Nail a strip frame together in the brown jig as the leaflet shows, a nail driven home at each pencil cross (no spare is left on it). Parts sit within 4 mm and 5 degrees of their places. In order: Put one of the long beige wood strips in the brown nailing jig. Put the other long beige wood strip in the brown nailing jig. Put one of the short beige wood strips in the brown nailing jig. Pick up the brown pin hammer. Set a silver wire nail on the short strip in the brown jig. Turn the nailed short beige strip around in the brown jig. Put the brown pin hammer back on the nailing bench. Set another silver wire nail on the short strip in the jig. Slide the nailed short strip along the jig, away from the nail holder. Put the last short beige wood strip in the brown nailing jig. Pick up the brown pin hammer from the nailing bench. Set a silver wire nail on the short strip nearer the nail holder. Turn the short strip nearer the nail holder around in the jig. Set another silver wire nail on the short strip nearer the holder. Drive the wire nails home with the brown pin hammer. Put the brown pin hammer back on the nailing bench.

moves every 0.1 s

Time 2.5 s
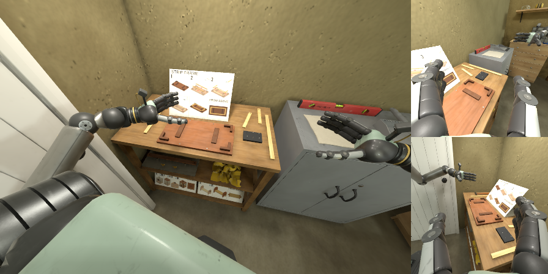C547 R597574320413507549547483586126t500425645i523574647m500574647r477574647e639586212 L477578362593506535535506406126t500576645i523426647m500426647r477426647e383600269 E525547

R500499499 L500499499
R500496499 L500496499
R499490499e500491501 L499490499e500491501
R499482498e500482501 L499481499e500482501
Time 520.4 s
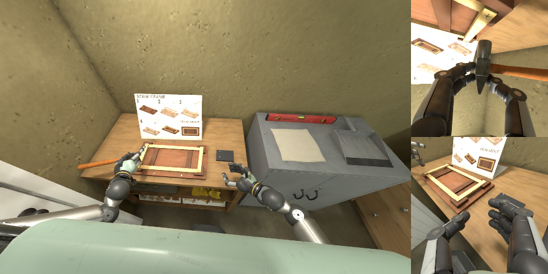C552 R534659320440543568575500566034t500473645i523525646m500524646r477525647e603621199 L406659338473537589405505469014t500518644i523486647m500487646r477422645e372592243 E505552

L501478502
L496428522
L497471514
L506563479e520538491
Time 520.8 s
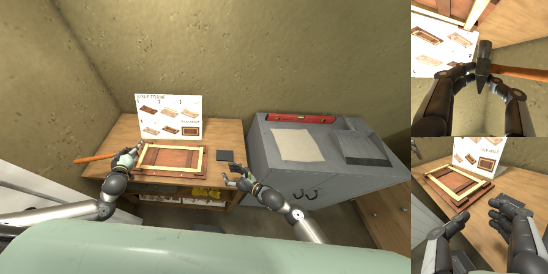C552 R534659320440542568575500566034t500473645i523525646m500524646r477525647e603621200 L406648342473536589405505469014t500518644i523486647m500487646r477422645e368585246 E505552

L507569472
L501479502
L496427522
L497470513
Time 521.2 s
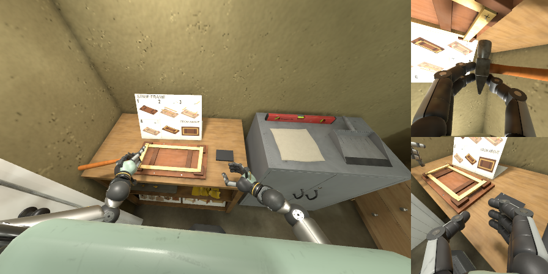C552 R534659321440542568575499566034t500473645i523525646m500524646r477525647e603621201 L406647342473536589405505469014t500518644i523486647m500487646r477422645e368585247 E505552

L506565478
L508570472
L501478502e494488506
L496427523
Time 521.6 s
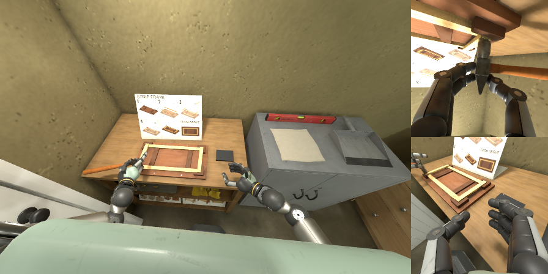C552 R534659321440542568575499566034t500473645i523525646m500524646r477525647e602621201 L407658338473536589405505469014t500518644i523486647m500487646r477422645e371592245 E505552

L497472514
L506563479
L507571472
L500478502
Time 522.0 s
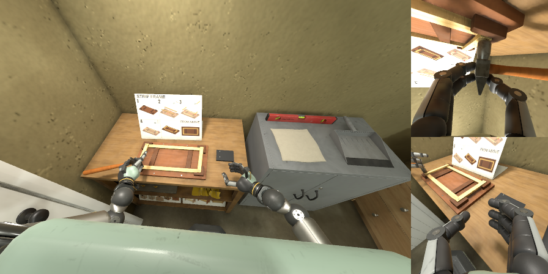C552 R534659321440542568575499566034t500473645i523525646m500524646r477525647e603621200 L407662337473534590405506469014t500518644i523486647m500487646r477422645e373595243 E505552

L496428522
L497471514e491482509
L506564479e520538492
L508569473
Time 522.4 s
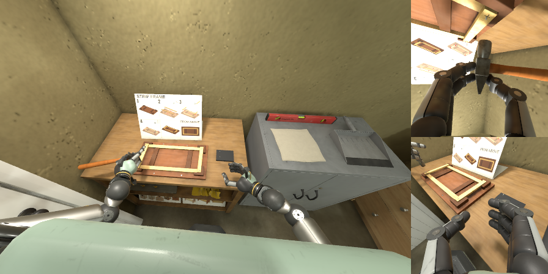C552 R534659320440543568575500566034t500473645i523525646m500524646r477525647e603621199 L407659338473536589405505469014t500518644i523486647m500487646r477422645e372592244 E505552

L501478501
L496427522
L497470514
L506566478e521539490
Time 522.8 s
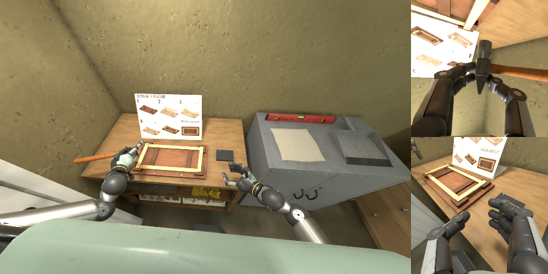C552 R534659320440542568575500566034t500473645i523525646m500524646r477525647e603621200 L406647342473536589405505469014t500518644i523486647m500487646r477422645e368585246 E505552

L507569472
L500475503
L496427523
L497470514
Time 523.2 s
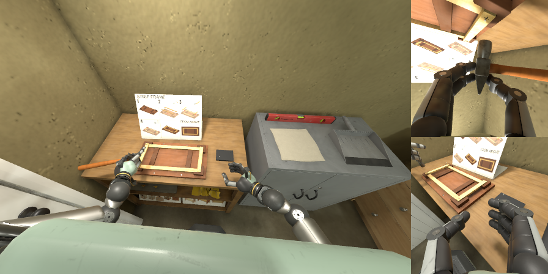C552 R534659321440542568575499566034t500473645i523525646m500524646r477525647e603621201 L406648342473536589405505469014t500518644i523486647m500487646r477422645e368586247 E505552

L505562480
L507569473
L501478502e494488506
L496427522
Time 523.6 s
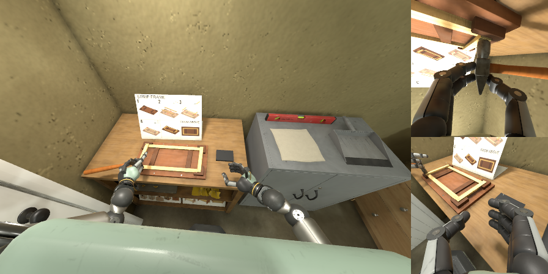C552 R534659321440542568575499566034t500473645i523525646m500524646r477525647e602621201 L407658338473536589405505469014t500518644i523486647m500487646r477422645e371592245 E505552

L497471513
L506564478
L507570472
L500477502
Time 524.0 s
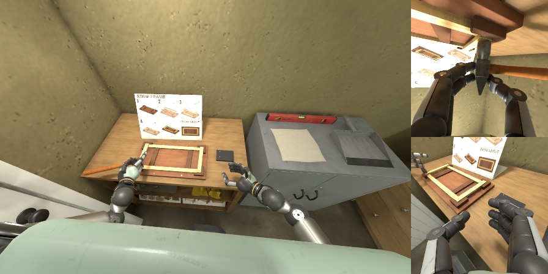C552 R534659321440542568575499566034t500473645i523525646m500524646r477525647e603621200 L407662337473534590405506469014t500518644i523486647m500487646r477422645e373595243 E505552

L496427523
L497470514e491482509
L506565479e520538492
L507569473
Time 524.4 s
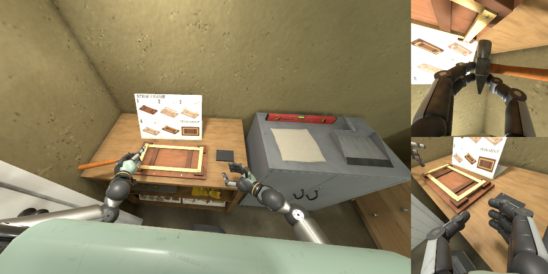C552 R534659320440543568575500566034t500473645i523525646m500524646r477525647e603621199 L407659338473537589405505469014t500518644i523486647m500487646r477422645e372592244 E505552

L501479501
L496427522
L497471513
L506563479e520538490
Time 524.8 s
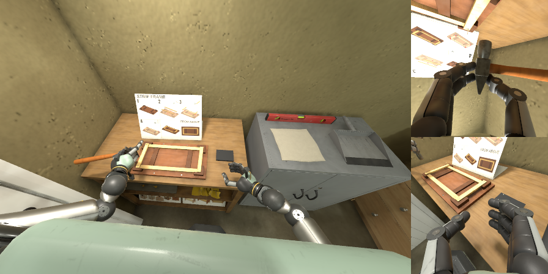C552 R534659320440542568575500566034t500473645i523525646m500524646r477525647e603621200 L406648342473536589405505469014t500517644i523486647m500486646r477422645e368585246 E505552

L508569473
L501478503
L496426523
L494430527
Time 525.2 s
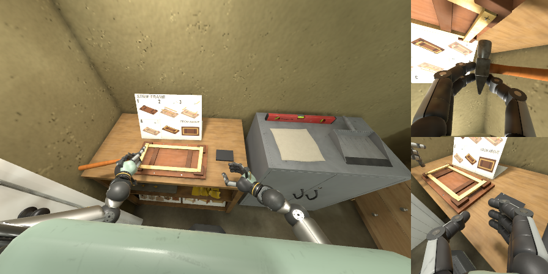C552 R534659321440542568575499566034t500473645i523525646m500524646r477525647e603621201 L406647342473536589405505469014t500518644i523486647m500487646r477422645e368586247 E505552

L499472509
L501495499
hold
hold
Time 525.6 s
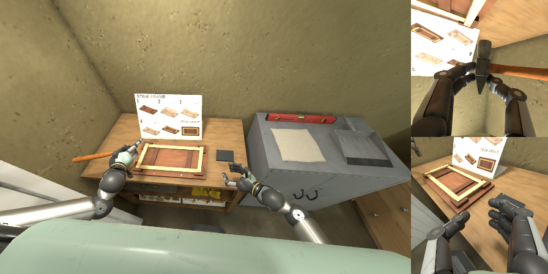C552 R534659320440542568575500566034t500473645i523525646m500524646r477525647e603621200 L406640343473536589405505469014t500518644i523486647m500487646r477422645e367581247 E505552

hold
L504555482499500500500
L508604465497500499500e530560485
L506547480e513525495
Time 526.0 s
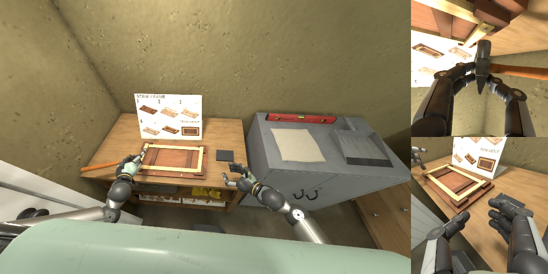C552 R534659320440542568575500566034t500473645i523525646m500524646r477525647e603621200 L407662337473537589405506469014t500518644i523486647m500486646r477422645e372593243 E505552

L498447515498500500500e482464512
L495435525
L500507500
L507582470
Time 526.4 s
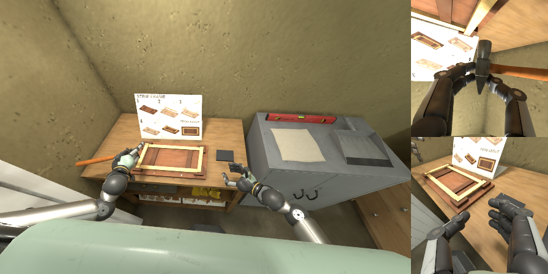C552 R534659320440543568575500566034t500473645i523525646m500524646r477525647e603621199 L406651341473539588405505469014t500518644i523486647m500487646r477422645e369586246 E505552

L505538481
L498446512
L495435525
L501506501e502503502
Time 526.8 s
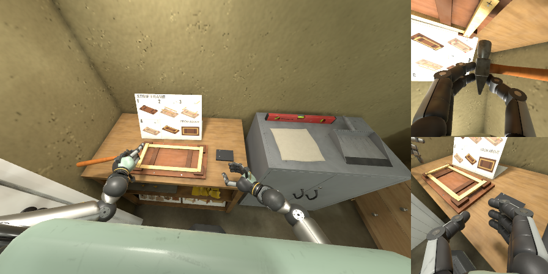C552 R534659321440542568575499566034t500473645i523525646m500524646r477525647e603621201 L406646342473539588405505469014t500518644i523486647m500487646r477422645e367583247 E505552

L507582471e527550488
L505535483
L498446513
L495435524
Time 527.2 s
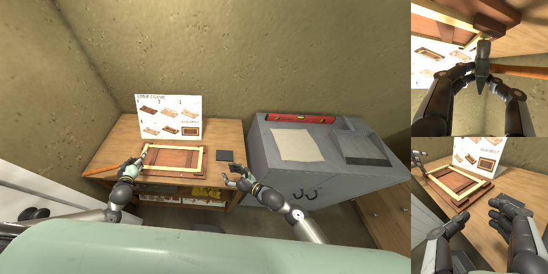C552 R534659321440542568575499566034t500473645i523525646m500524646r477525647e602621201 L406654340473539588405505469014t500518644i523485647m500487646r477422645e369588246 E505552

L501508500
L507582471e526551487
L504535483
L499446513
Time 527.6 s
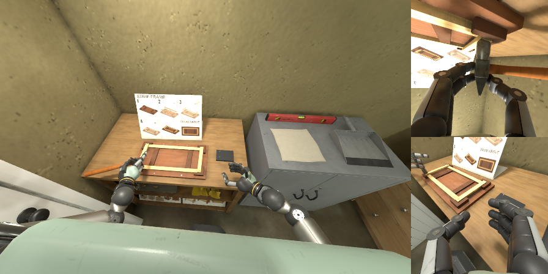C552 R534659321440542568575499566034t500473645i523525646m500524646r477525647e602621201 L407662337473538589405505469014t500518644i523485647m500486646r477422645e372593245 E505552

L497502505503499500500
hold
hold
R501498499
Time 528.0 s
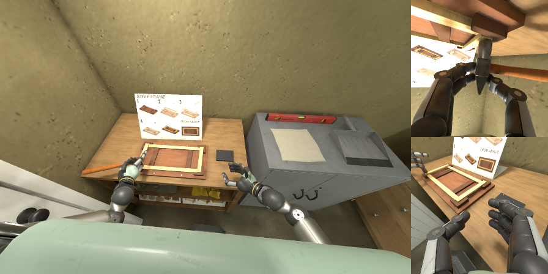C552 R534659321440542568575500566034t500473645i523525646m500524646r477525647e603621200 L406661338472535590405507468014t500518644i523486647m500487646r477422645e373595243 E505552

hold
L500498500
R500500500 L499488504
L499477507499500500500
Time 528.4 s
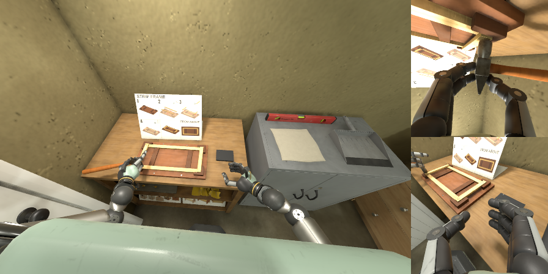C552 R534658321440542568575500566034t500473645i523525646m500524646r477525647e603621200 L406660338472536589405506468014t500518644i523486647m500487646r477422645e372594244 E505552

L499469509499500500500
L499467508498500500500
L499467508
L499470508499501500500
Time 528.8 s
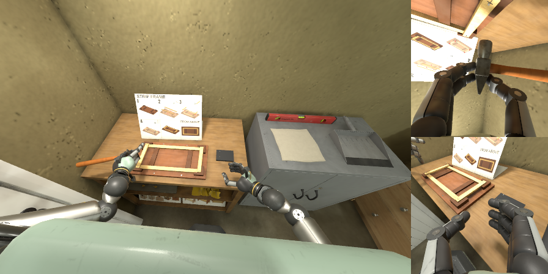C552 R534658321440542568575499566034t500473645i523525646m500524646r477525647e603621200 L405647342472538588406506468014t500518644i523486647m500487646r477422645e368585246 E505552

L499474507499501500500
L499479505499500501500
L500489502
hold
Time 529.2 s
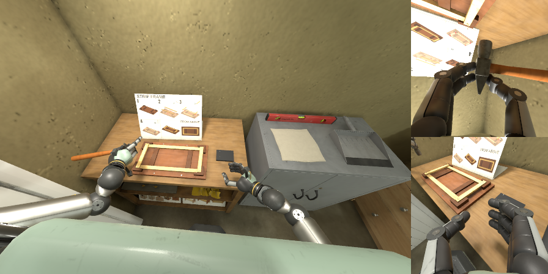C552 R534659321440542568575500566034t500473645i523525646m500524646r477525647e603621200 L405639345473539588405505468014t500518644i523486647m500487646r477422645e366578247 E505552

hold
L505547482502500499500e514534494
L509597464503500499500e532567484
L509573470503500499500e526551486
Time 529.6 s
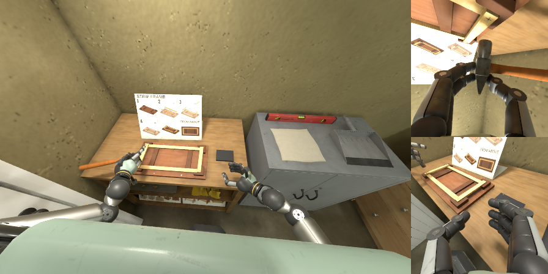C552 R534659320440542568575500566034t500473645i523525646m500524646r477525647e603621200 L407660338473537589405507468014t500518644i523486647m500487646r477422645e372592244 E505552

L500475504e494488503
L496426524e475450514
L497469514e491482506
L506563479e521539489
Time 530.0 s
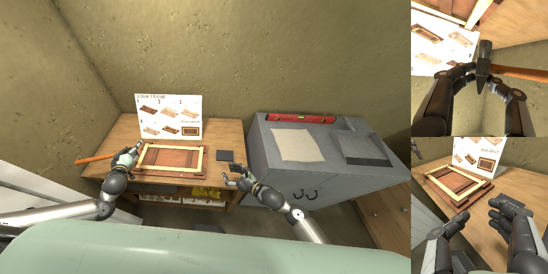C552 R534659321440542568575500566034t500473645i523525646m500524646r477525647e603621200 L406647342473536589406508468014t500517644i523486647m500486646r477422645e368585246 E505552

L507569472e523544487
L500477502e494489503
L496426523e475450514
L497470514e491482506
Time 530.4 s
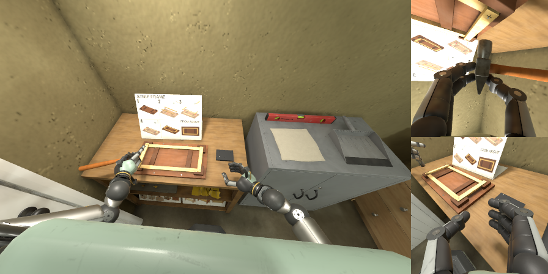C552 R534658321440542568575499566034t500473645i523525646m500524646r477525647e603621201 L406647342473536589406508468014t500518644i523486647m500486646r477422645e368585247 E505552

L506564479e521540489
L507570472e524545487
L500475502e494488503
L496426522e475450514
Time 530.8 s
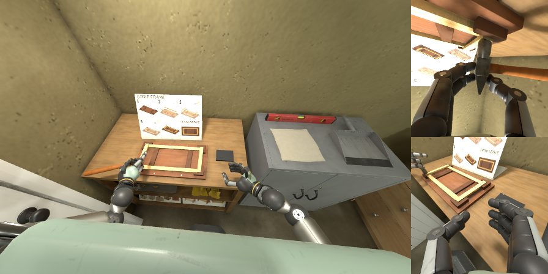C552 R534658321440542568575499566034t500473645i523525646m500524646r477525647e602621201 L407658338473536589405508468014t500517644i523486647m500486646r477422645e371592245 E505552

L497471514e491483506
L505564479e521540489
L507570472
L500476503
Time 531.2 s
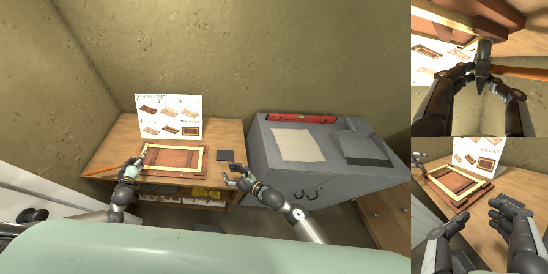C552 R534658321440542568575499566034t500473645i523525646m500524646r477525647e603621200 L407662337473534590406509468014t500517644i523486647m500486646r477422645e373595243 E505552

L496426523
L497471513
L506566478e522541490
L507569473
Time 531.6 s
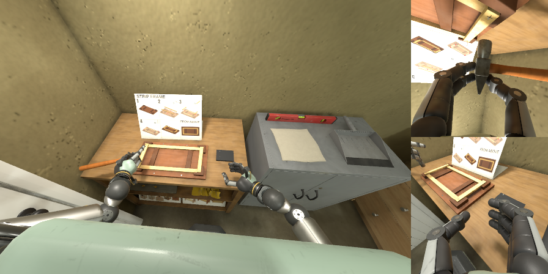C552 R534659320440543568575500566034t500473645i523525646m500524646r477525647e603621200 L406659338473537589406508468014t500517644i523486647m500486646r477422645e372592243 E505552

L501477502
L496426523
L497470514
L506564478e521539490
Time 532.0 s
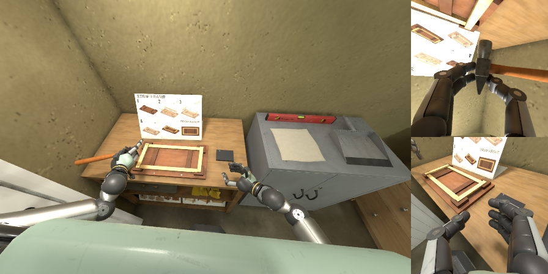C552 R534659321440542568575500566034t500473645i523525646m500524646r477525647e603621200 L406647342473536589406508468014t500517644i523486647m500486646r477422645e368585246 E505552

L507569472
L500476503
L495425523
L497469514
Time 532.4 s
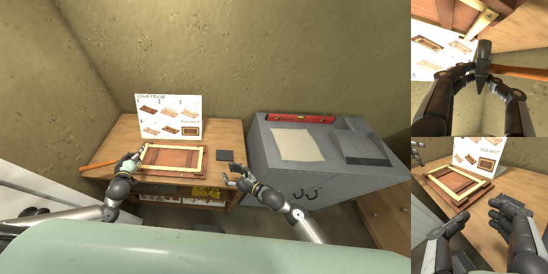C552 R534659321440542568575499566034t500473645i523525646m500524646r477525647e603621201 L406647342473536589406508468014t500517644i523485647m500486646r477422645e368585247 E505552

L506566478e522541490
L507569473
L500476503
L496426523
